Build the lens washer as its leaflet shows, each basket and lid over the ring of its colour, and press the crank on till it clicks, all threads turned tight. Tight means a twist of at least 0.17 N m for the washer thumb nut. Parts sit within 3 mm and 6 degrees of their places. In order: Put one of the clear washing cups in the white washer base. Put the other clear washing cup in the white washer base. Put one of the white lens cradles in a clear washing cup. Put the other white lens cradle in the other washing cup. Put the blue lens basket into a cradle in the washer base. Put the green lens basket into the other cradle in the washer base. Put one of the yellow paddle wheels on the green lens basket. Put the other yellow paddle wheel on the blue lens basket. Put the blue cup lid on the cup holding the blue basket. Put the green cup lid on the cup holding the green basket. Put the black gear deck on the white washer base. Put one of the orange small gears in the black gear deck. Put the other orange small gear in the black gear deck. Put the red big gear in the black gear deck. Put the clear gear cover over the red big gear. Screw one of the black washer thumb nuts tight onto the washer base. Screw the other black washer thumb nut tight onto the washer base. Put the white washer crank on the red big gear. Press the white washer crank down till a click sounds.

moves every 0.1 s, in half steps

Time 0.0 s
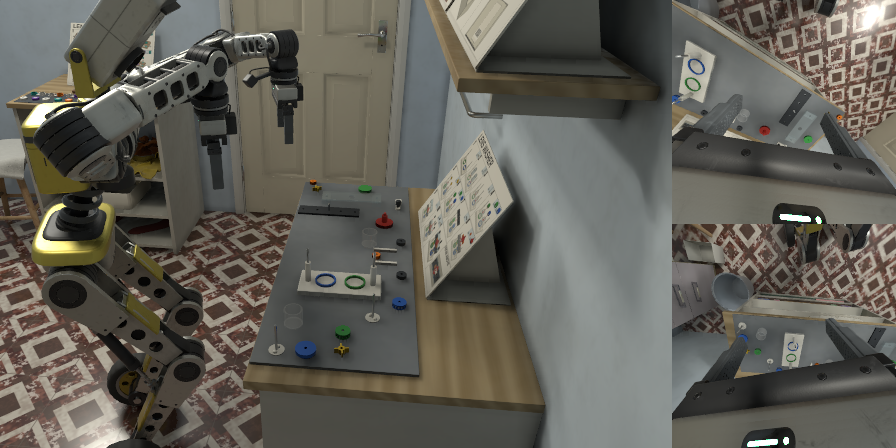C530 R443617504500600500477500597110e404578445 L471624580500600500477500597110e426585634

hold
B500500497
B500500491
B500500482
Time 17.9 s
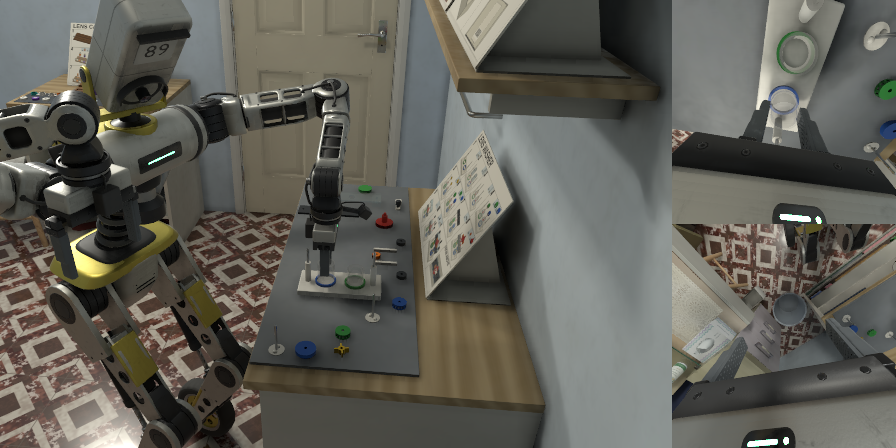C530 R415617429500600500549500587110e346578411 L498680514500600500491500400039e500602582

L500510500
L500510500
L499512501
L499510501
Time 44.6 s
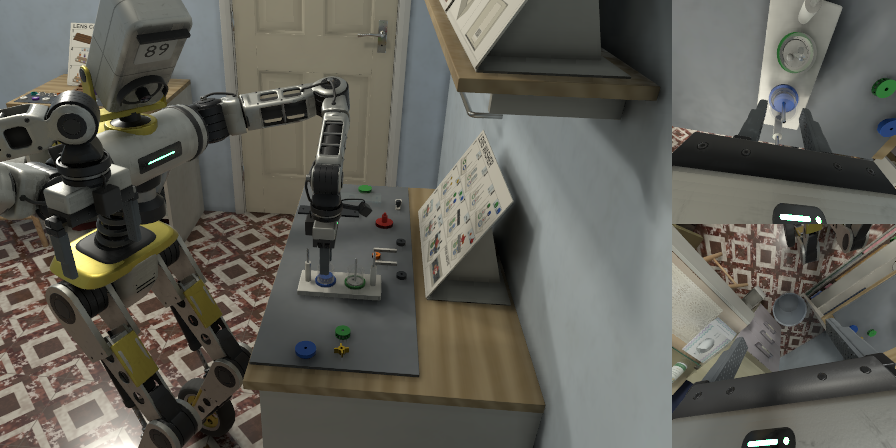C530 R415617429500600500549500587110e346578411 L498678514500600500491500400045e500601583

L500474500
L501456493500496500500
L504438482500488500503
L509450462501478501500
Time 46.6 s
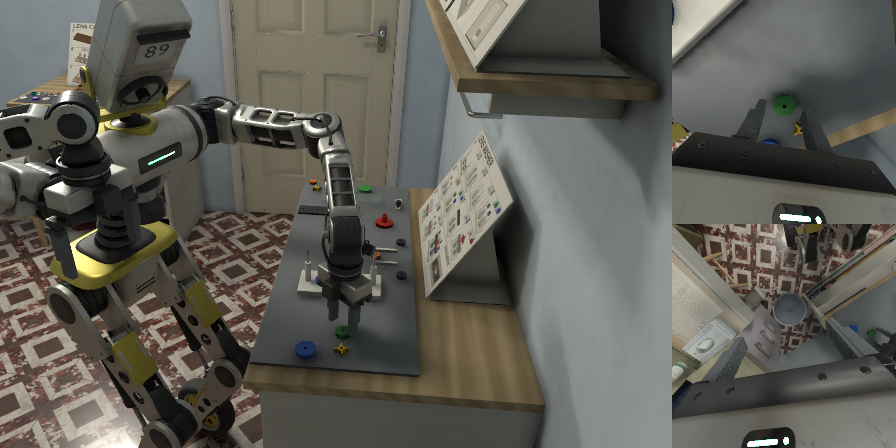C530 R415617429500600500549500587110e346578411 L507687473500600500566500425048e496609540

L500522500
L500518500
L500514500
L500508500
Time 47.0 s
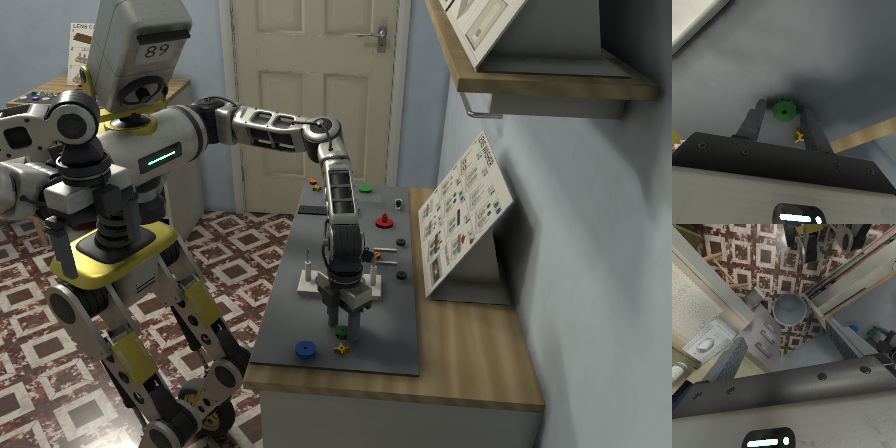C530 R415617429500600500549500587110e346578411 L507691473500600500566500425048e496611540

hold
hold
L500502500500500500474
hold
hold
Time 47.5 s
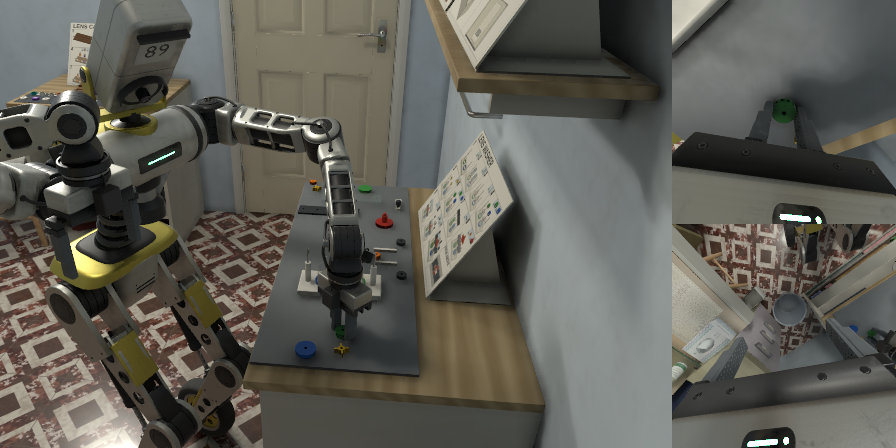C530 R415617429500600500549500587110e346578411 L508691473500600500566500425030e496612540

hold
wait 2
L500484500
L500462506500504500500
L505436524500518500500
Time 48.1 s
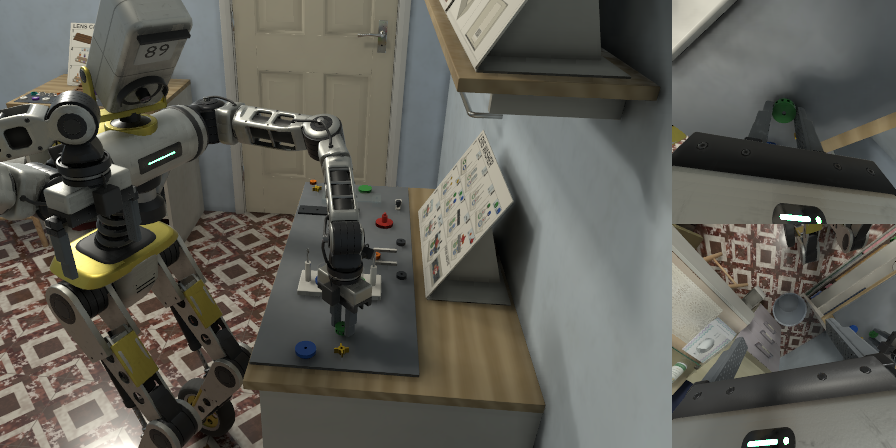C530 R415617429500600500549500587110e346578411 L507687473500600500565500424031e496609541

L509420545500534500500
L514422572501556501500
L518434594501572501500
L519450604500574500500
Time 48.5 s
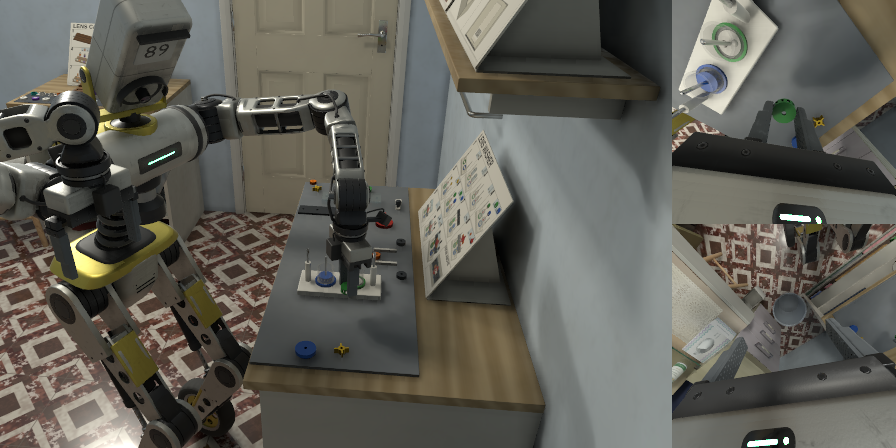C530 R415617429500600500549500587110e346578411 L511671488500600500530500405031e500600558

L521464608500568500500e502478607
L518480597501548501500
L515494580503526500500
L508508552503512500500
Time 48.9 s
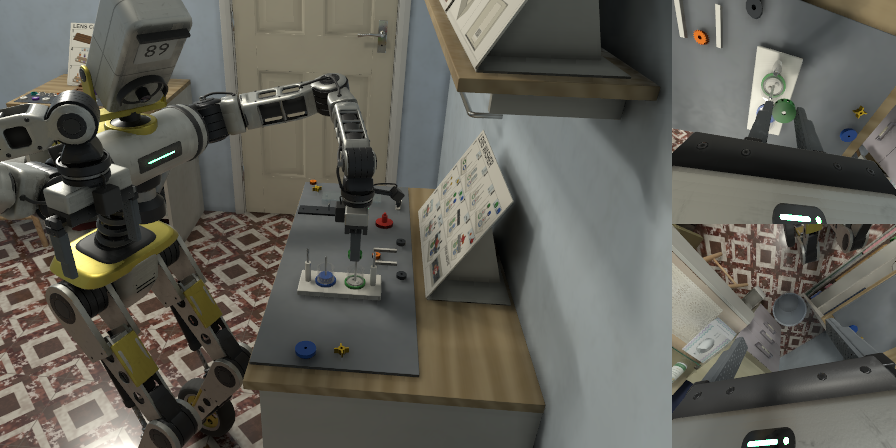C530 R415617429500600500549500587110e346578411 L514666509500600500493500400031e500597579

L503514525
L503510508
L501504501
hold
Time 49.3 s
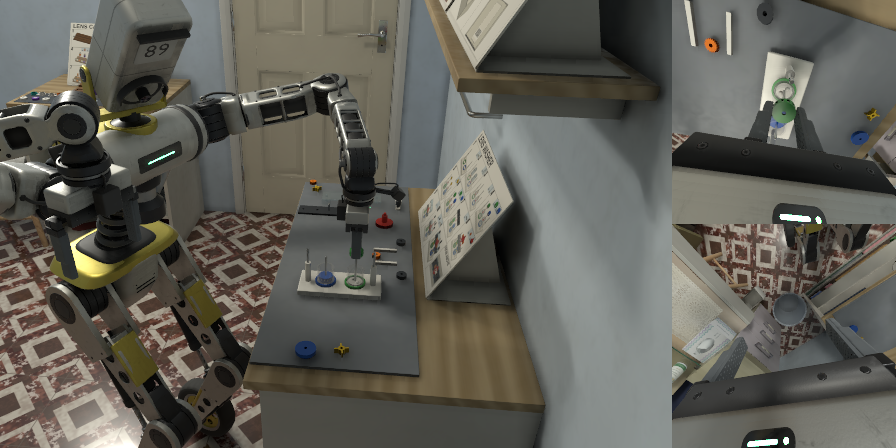C530 R415617429500600500549500587110e346578411 L515668513500600500491500400031e499598581

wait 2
L500502500
L500506500
L501510501
L500510500
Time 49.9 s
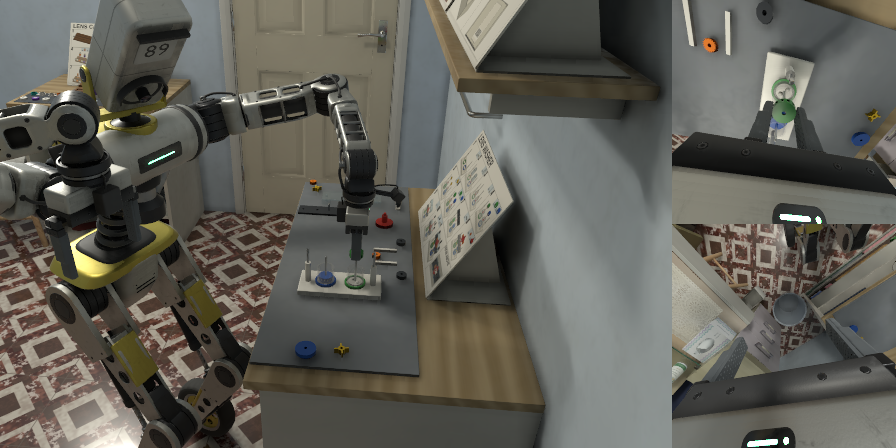C530 R415617429500600500549500587110e346578411 L515669513500600500491500400031e500599581

L500510500
L500512500
L500512500
L500510500
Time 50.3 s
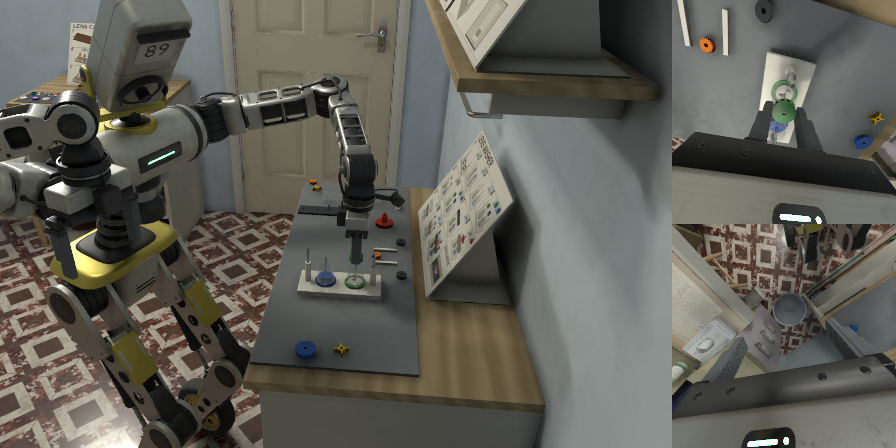C530 R415617429500600500549500587110e346578411 L515671513500600500491500400031e500600581

L500510500
L500512500
L500512500
L500512500
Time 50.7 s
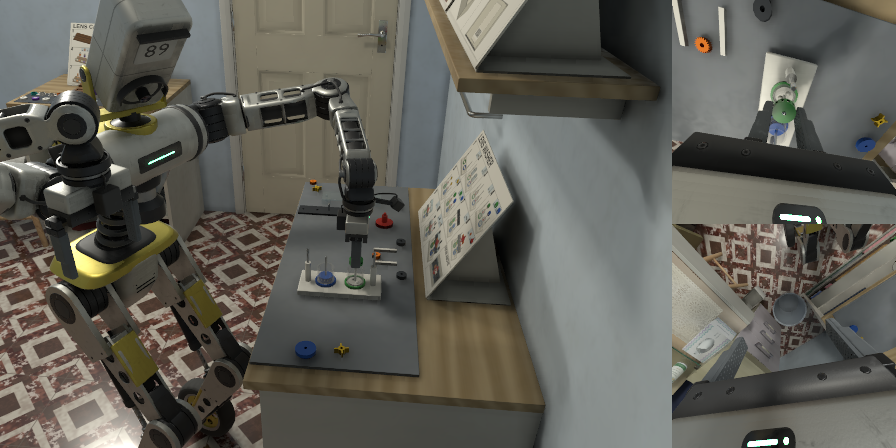C530 R415617429500600500549500587110e346578411 L515674513500600500491500400031e500601581

L500510500
L500510500
L500510500
L500512500
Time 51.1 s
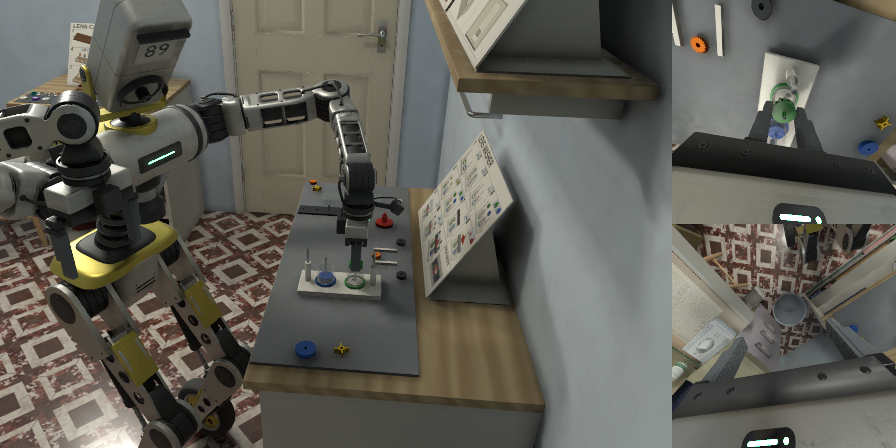C530 R415617429500600500549500587110e346578411 L515676513500600500491500400031e500602580

L500512500
L500508500
hold
hold
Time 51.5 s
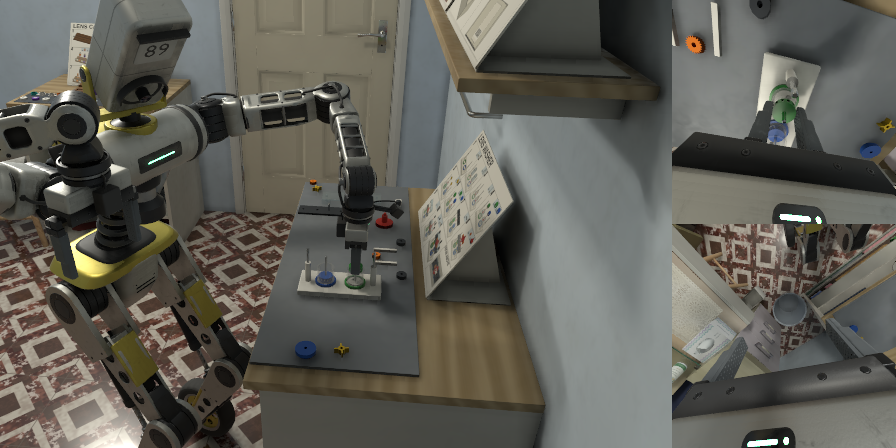C530 R415617429500600500549500587110e346578411 L515678513500600500491500400031e500603580

L500500500500500500515
hold
hold
hold
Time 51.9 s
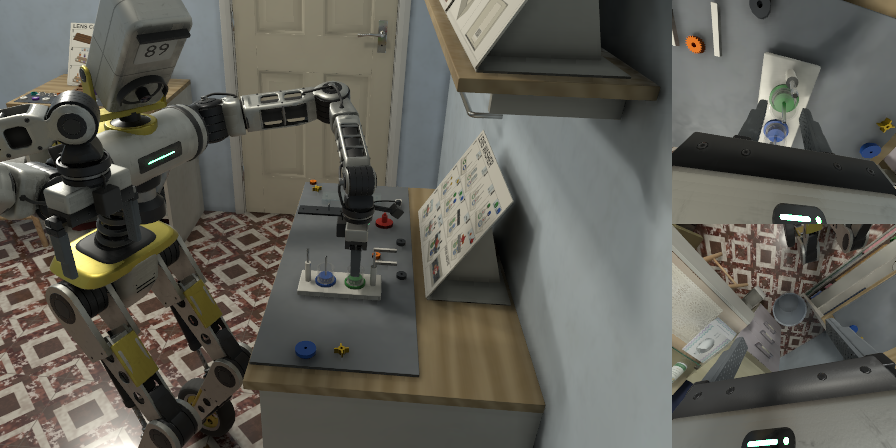C530 R415617429500600500549500587110e346578411 L515678513500600500491500400046e500603580

hold
L500490500
L500476500
L500458494
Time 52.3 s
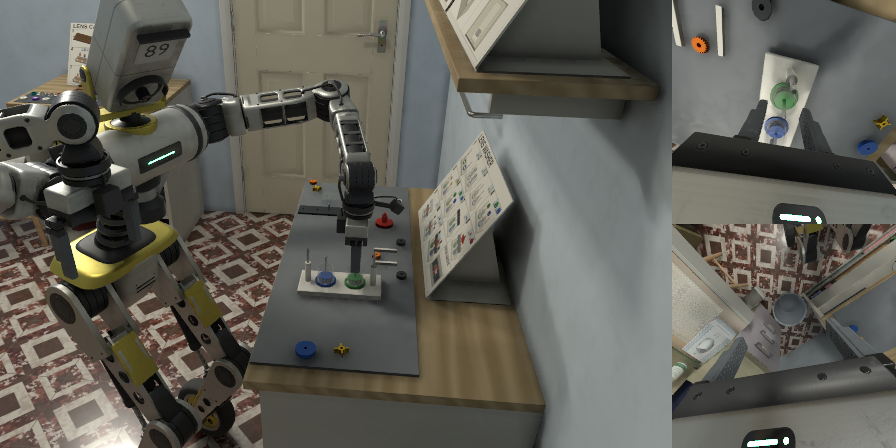C530 R415617429500600500549500587110e346578411 L515674513500600500492500400046e500602581

L497440483500498500500
L495446462500496500500
L492474442500494500500e502480446
L487504421500492500500
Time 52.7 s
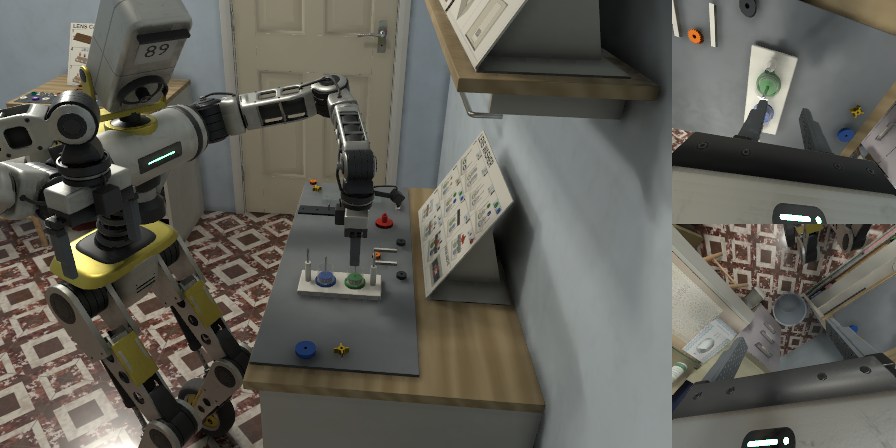C530 R415617429500600500549500587110e346578411 L514666503500600500495500400046e500597574

L487526404500490500500
L485538397500488500500
L484540396500486500500
L484540396499488499500
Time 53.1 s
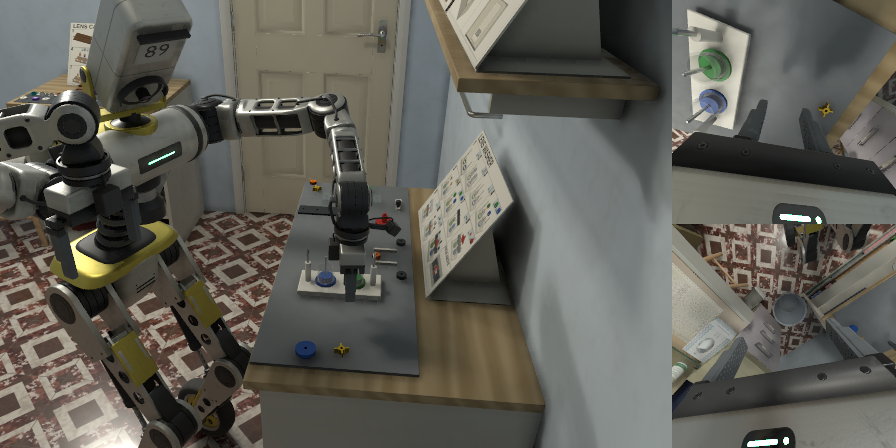C530 R415617429500600500549500587110e346578411 L510674480500600501505501400046e499602552

L484540399499490499500
L487538410
L490534427499496499500
L493530452
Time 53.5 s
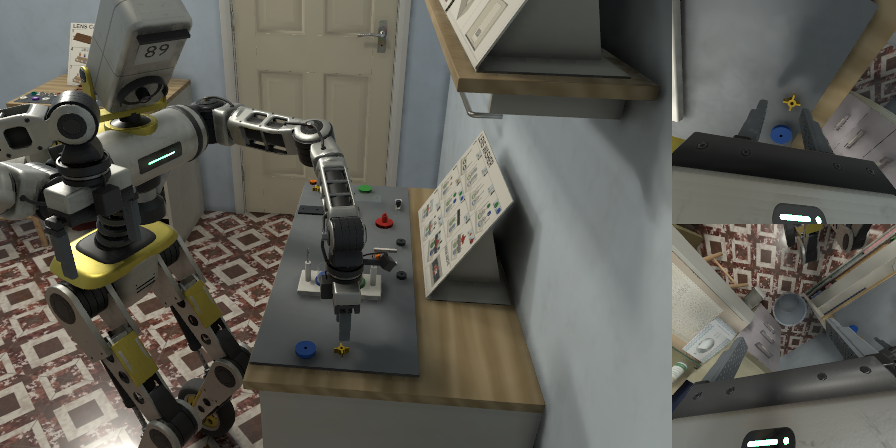C530 R415617429500600500549500587110e346578411 L507682462500600501509501400046e492610531

L497524475
L501516490
hold
hold
L500502500
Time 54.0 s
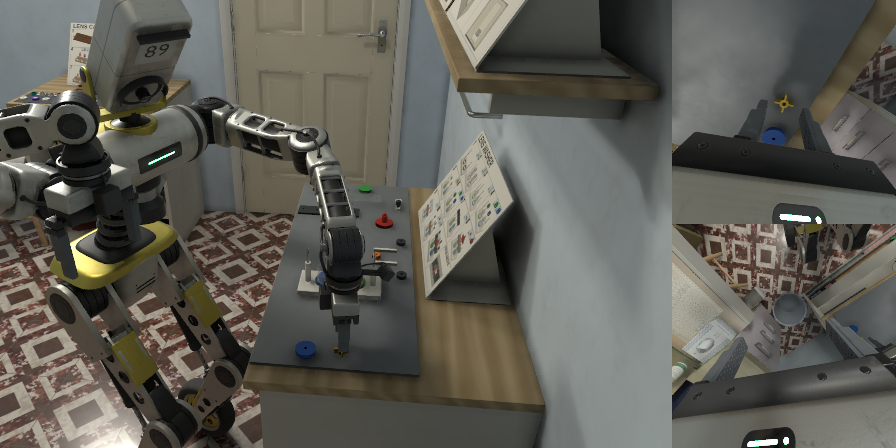C530 R415617429500600500549500587110e346578411 L507684460500600500509500400046e489613527

L500510500
L499520501
L499524501
L500524500
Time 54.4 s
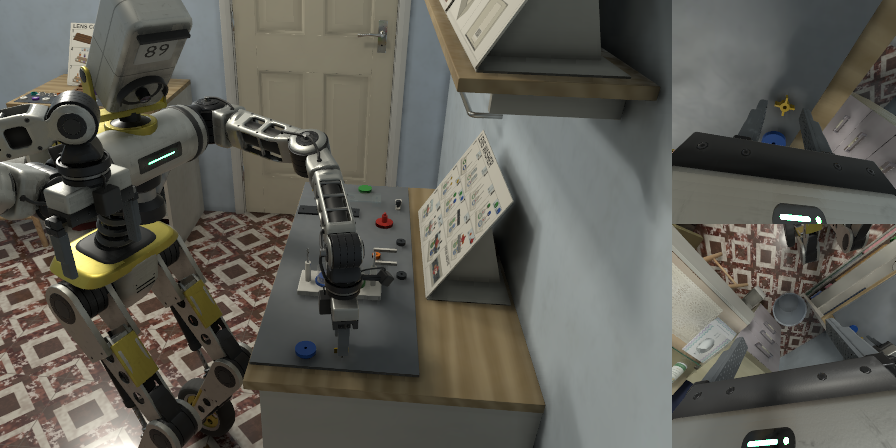C530 R415617429500600500549500587110e346578411 L507688460500600500509500400046e489615527

L500520500
L500514500
L500508500
hold
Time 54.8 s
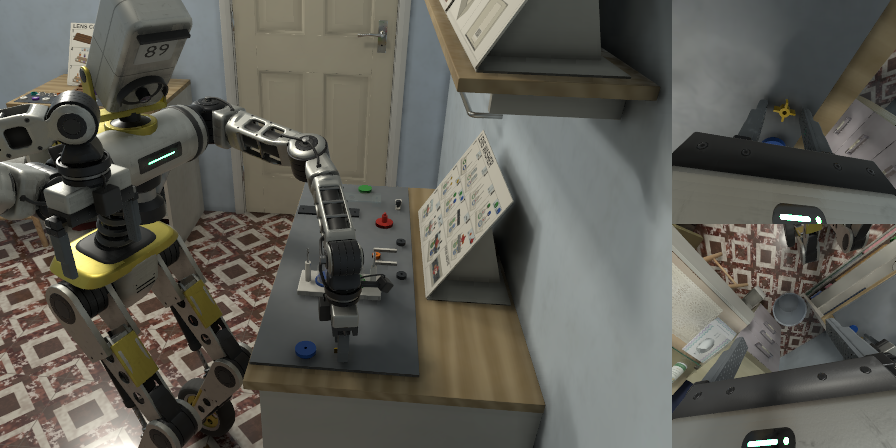C530 R415617429500600500549500587110e346578411 L507691460500600500509500400046e488617527

hold
L500500500499500501475
hold
hold
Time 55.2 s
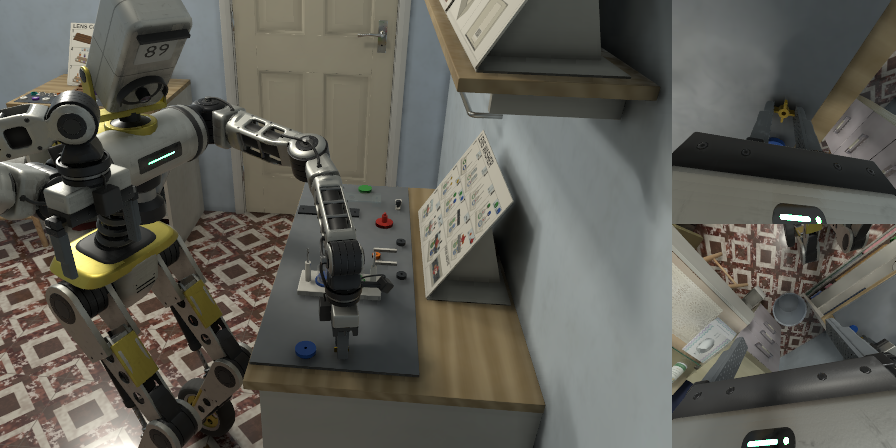C530 R415617429500600500549500587110e346578411 L507691460500600500509500400028e489617527

hold
hold
hold
L500486503
L502468510
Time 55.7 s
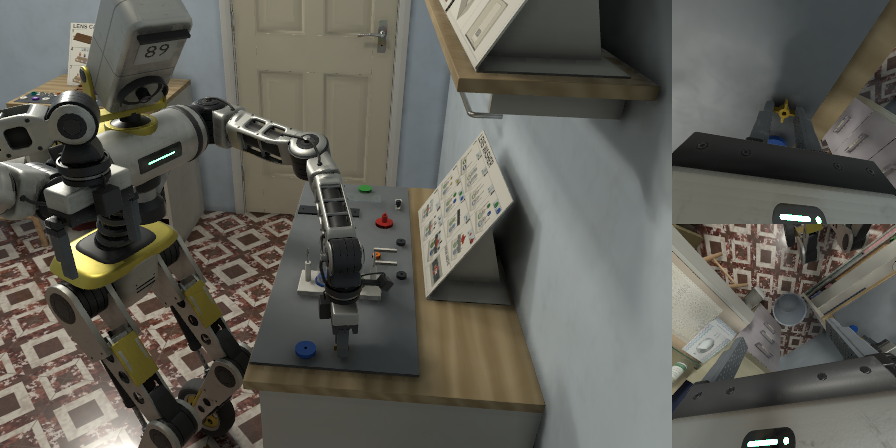C530 R415617429500600500549500587110e346578411 L507689460500600499509499400029e489616527

L505448532500502500500
L510438559501506501500
L513438582501510501500
L515446597500512500500
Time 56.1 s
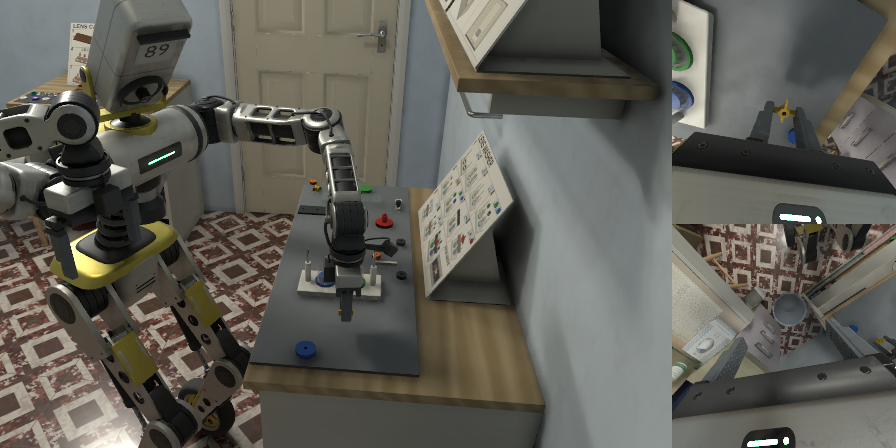C530 R415617429500600500549500587110e346578411 L509677474500600500503500400029e496606541

L517454607500512500500
L517460610501514501500e517462607
L515464609501512501500
L516470604501510501500
